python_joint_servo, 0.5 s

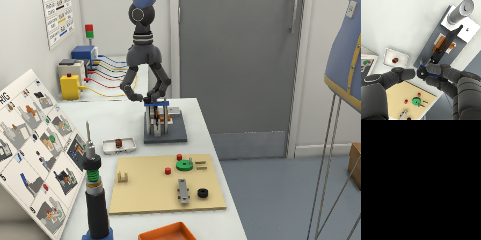R joints 113 29 -122 109 -64 12 -45, 730 -131 137, -1 1 -100, -85 -52 0, 22, tips 0 -23 158, 15 21 160, -15 22 160. Torso joints 689. Camera 622 989 520, 0 -93 -38, -100 0 -1
arm.servo_j([1.965, 0.507, -2.135, 1.898, -1.118, 0.213, -0.777])
arm.gripper.move(0.022)
arm.move_thumb(0.000, -0.023, 0.158)
arm.move_index(0.015, 0.021, 0.160)
arm.move_middle(-0.015, 0.022, 0.160)
torso.move(0.689)

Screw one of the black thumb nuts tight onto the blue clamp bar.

arm.servo_j([2.028, 0.476, -2.232, 1.914, -1.018, 0.240, -1.704])
